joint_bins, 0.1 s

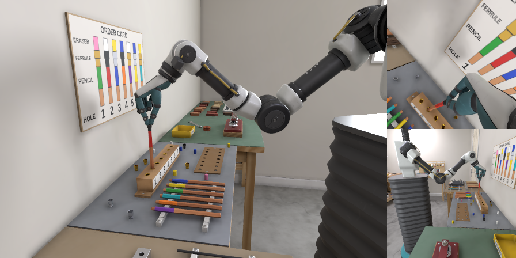R joints 40 14 90 9 -92 6, 594 -327 1086, 2 0 -100, 99 -13 2, 0, tips 14 42 124, 17 52 126, 7 44 66, -10 40 59, -21 40 53. Torso joints 439. Base. Camera 612 414 1254, -20 -95 -26, -98 21 -1

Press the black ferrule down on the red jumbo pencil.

128 128 128 128 128 128 0 128 128 128 128 128 128 128 128 128 128 128 128 128 128 128 128 128 128 128
